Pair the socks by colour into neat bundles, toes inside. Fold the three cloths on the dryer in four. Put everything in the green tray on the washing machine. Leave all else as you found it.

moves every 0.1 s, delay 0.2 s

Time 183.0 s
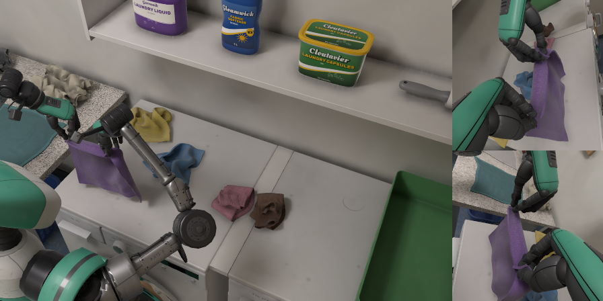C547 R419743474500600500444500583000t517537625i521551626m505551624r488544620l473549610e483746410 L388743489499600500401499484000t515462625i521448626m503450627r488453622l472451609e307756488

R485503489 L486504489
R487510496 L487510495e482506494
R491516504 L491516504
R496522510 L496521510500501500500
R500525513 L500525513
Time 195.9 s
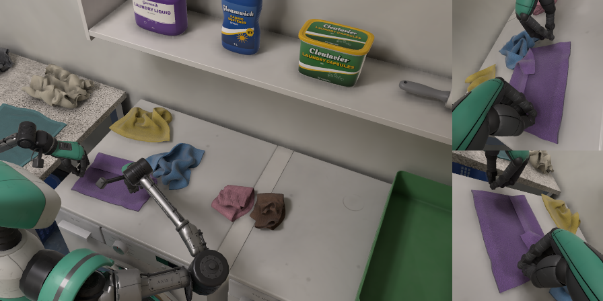C547 R430791476500600500462500593000t512546622i522550626m503551626r488551622l473553609e492767391 L384791494500600500405500468000t514455624i522448626m504450625r488449622l473447609e284775474

Rt501497500i501502500 Lt501498499
Rt501499500i501501501
Rt501499500i501503501r500501500l500501500 Lt501499499i500502499m500499500r500499500
R500502500500499500500t500491501i502508502m500506501r499507501l499507501 L499502499t500506501i501495501m500493502r500493500l498494501
R500505499t500480502i501517502m499515502r500514501l499515501 L499504498t500517501i501487501m500488501r500486501l497486501
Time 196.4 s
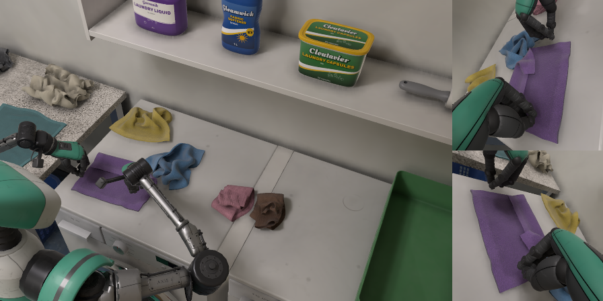C547 R430791476500600500463500593000t512545622i523549625m503551625r488551622l473553609e492767391 L384791494500600500405500468000t514456623i521448626m504450625r488449622l473447609e284775474

R501508498501499500500t500477502i500516500m500518501r500516500l499515500 L498506498500500499500t500522501i500481501m500484501r500484500l499485500
R501509498502499500500t501484501i499516500m501513500r501510499l501511499 L497508498i499483500m500487499r500490499l501487499
R501511498502498500500i499509499m501507499r500508499l501508499 L497511497501500498500t501509500i499491499m500490500r500492499l502492499
R500513498t501498500i498505499m501503499 L498512497t501503500i500498499r500495500l501495500
R500514498501499501500i498501499 L498513499501500498500i500500499
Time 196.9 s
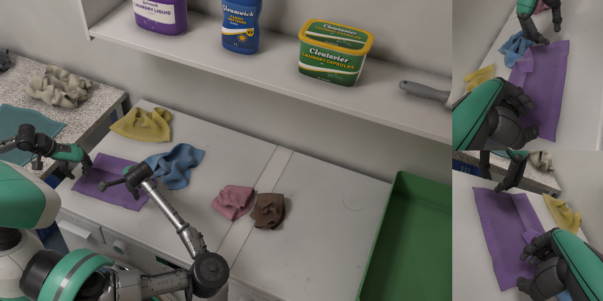C547 R430794476500600502461498592033t513522624i524570627m503570626r488568622l472570609e492769389 L383794493501600500405501468032t514477624i522428627m504432625r487432621l472429609e281775471

R500513499 L499513499l500499500
R501512500502500501500t501501500 L500512500500500499500t500499500i499501500
R500510500i499499500 L500510500500500499500
R500507500 L500508500
R500505500 L500505499500500499500
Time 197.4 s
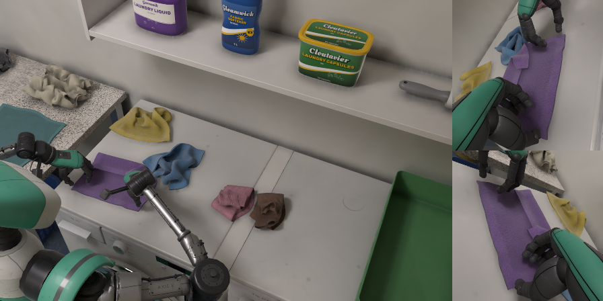C547 R430801475499600504460496592035t514521624i521572626m504572626r487572621l473574609e492771386 L383801493504600501405504468035t515479624i521428625m504428626r487428622l473426609e277776469

hold
hold
hold
R500501500 L500501500
R500504500 L500504500
R500507500 L500507500
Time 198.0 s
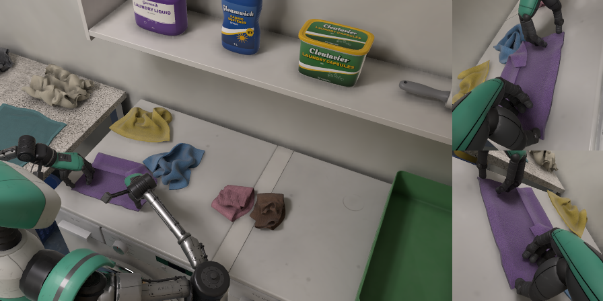C547 R430803475498600504460495592034t515522624i521571626m504572626r487572621l473574609e492772385 L383803493505600501405505468034t515478624i521429626m504428626r487428622l473426609e277776468

R500508500 L500508501
R500508499t501500501 L500508501
L500508501
R500507500i501500500 L500507501500500500500
R500506501m500499500 L500505501
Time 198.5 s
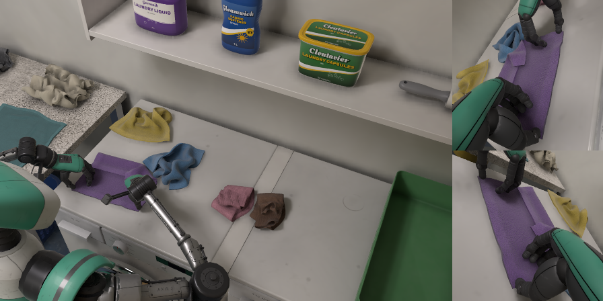C547 R430804475499600505460495592034t514523624i521571626m504572626r487572621l473574609e492773385 L383804492505600502405505468034t515478624i521429626m504428626r487428622l473426609e277776468

Lt501500501
R500505501 L500504501i501500500m501500500
Rt502498501 Lm501500499
R500504500i500501500 Lt501501500
Ri500501500m501500500
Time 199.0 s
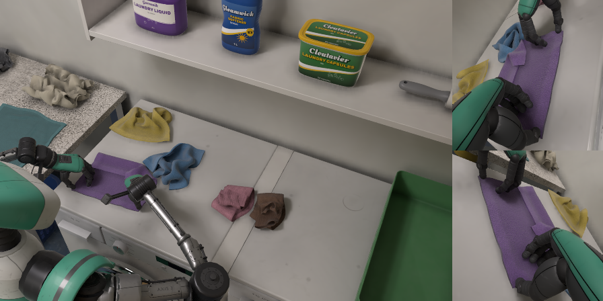C547 R430804475499600504460495592033t514523624i521571626m504571626r487572621l473574609e492773385 L382804492505600502405505468033t515477625i521429626m504428625r487428622l473426609e277776468

Rt503498500i500501499 L500503501i499500500
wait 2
R500504500t503498501m499500500
Ri500500501 Lt500501501
hold
Rt502499501i500501501m500498500r500499500l500499500 Lt499500501i500502500r500501500l500501500
Rt501505500i500495500m500495500r500496500l500495500 L501504500t499495500i500506500m499504501r500505500l500505500
R499505501t500505500i500494500m500494500 L502504501t500494500
R499505502t500506500i500494500m500494500r500496500l500495500 Lt500493499i500506499m500504500r500505500l500505500
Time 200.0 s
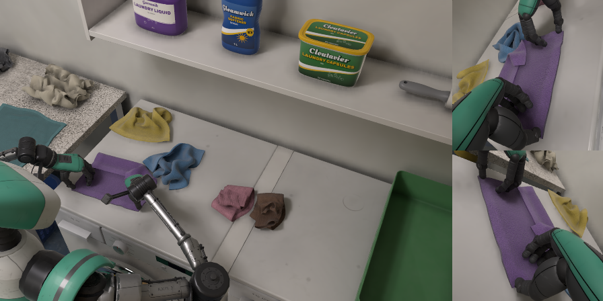C547 R430804475499600504460495592033t515523625i521572626m504570626r487571621l473574609e492772385 L382804493505600502405505468033t515477625i521430626m504428625r487429622l473427609e276776468

R499505503t500506500i500494500m500494500r500496500l500495500 L503504502t500493500i500506500m500506500r500505500l500505500
R499505503t501506500i500494500m500494500r500496500l500495500 L503504502i500505500m500506500r500505500l500505500
R499505503t501506500i500493500m500494500r500496500l500495500 L503504501t500496500i500505500m500505500r500505500l500505500
R499504503t501506499i500493499m500494499r500496500l500495500 L503504501t500494500i500506500m500506500r500505500l500505500
R499505503t500506499i499492499m500493499r500496500l500495500 L503504501t501494500i500506500m500506500r500505500l500505500
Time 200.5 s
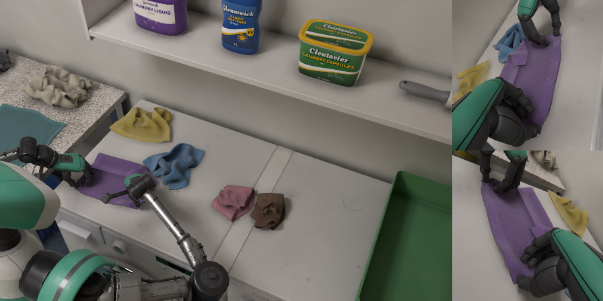C547 R429804476499600505460495592017t514530625i521563626m504562626r487564621l473565609e492773386 L383804493505600502405505468017t515470625i521439626m504436626r487437622l473435609e278777468

R500505503t500505500i499493500m500494500r500495500l500495500 L503504502t501494500i500506500m500506500r500505500l500505500
R500504502i500494500m500495500r500495500l500495500 L502504501t501494499i500507499m500507499r500506500l500506500
R501504502500500500500t501504500i500493499m500494500r500495500l500495500 L502504501t500494499i500507499m500507499r500506500l500506500
R500505503t501507499i500491498m500493499r500495500l500495500 L503504501t500494500i500507499m500507499r500506500l500506500
Rt500503499m500493499r500495500l500495500 L502504502m500507499r500506500l500506500
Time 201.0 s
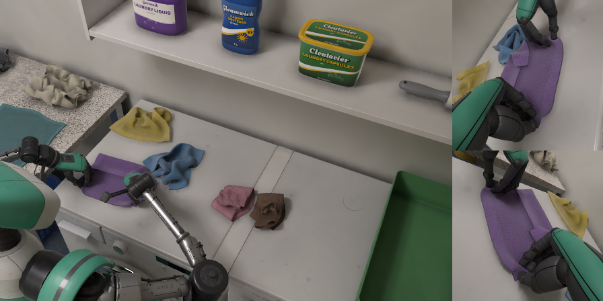C547 R429804477498600505460495592004t515535625i521555627m504554626r487556621l473556609e491773387 L385804493505600502405506468001t515462624i521448626m504444626r487447622l472445609e279778469

Rt502515495i499491496m501495497r500492500l500494500 Lt501494500i500504499m500507500
Rt503531488i498484493m501491495 L500505501t501493499m500506499
Rt506543479i497477489m502488493 Lt501488496i500505498m501504498
Rt506543478 Lt503473488i498515493m501508495
Ri496476488m500486492 Lt506462479i497522489m502511493
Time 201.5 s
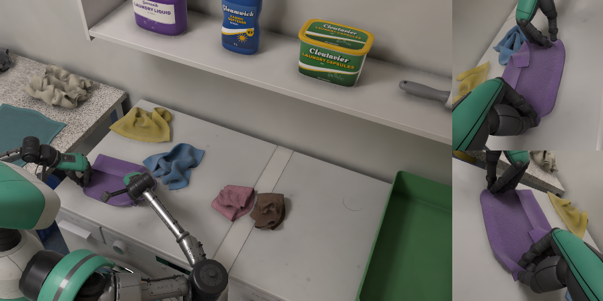C547 R429804478498600505460494592002t515536625i523553626m505552627r487547622l473549609e491773388 L386804493505600502405506468000t514459625i522450626m503450626r487453622l473451610e280779469

Lt507463478i496522488m501511494
hold
Lt505467480
R501504500 L500503500
R501502500i497475488 L500501500499500501500
R501499501498501500500 L500498501
